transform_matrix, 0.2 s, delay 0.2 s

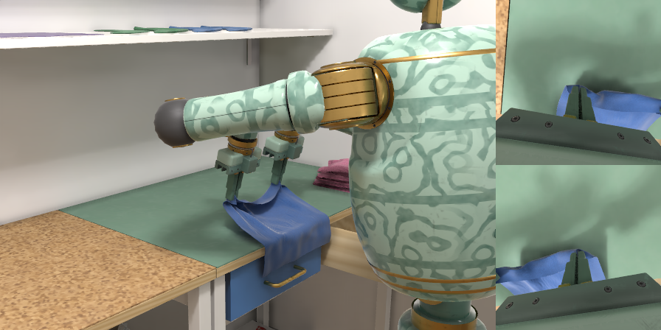R 545 -30 892, 24 4 -97, 19 -98 0, 2. L 508 147 891, 23 5 -97, 19 -98 0, 2. Base. Camera -604 985 1312, 76 -61 -24, -62 -78 0
right matrix: 0.952 0.189 0.240 0.545 0.184 -0.982 0.045 -0.030 0.244 0.001 -0.970 0.892; gripper: 0.002
left matrix: 0.954 0.185 0.235 0.508 0.180 -0.983 0.046 0.147 0.239 -0.002 -0.971 0.891; gripper: 0.002
base: 0.000 0.000 0.000

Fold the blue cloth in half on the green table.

right matrix: 0.938 0.192 0.288 0.587 0.185 -0.981 0.053 -0.022 0.293 0.003 -0.956 0.902
left matrix: 0.940 0.185 0.288 0.550 0.178 -0.983 0.050 0.155 0.292 0.004 -0.956 0.901; gripper: 0.004
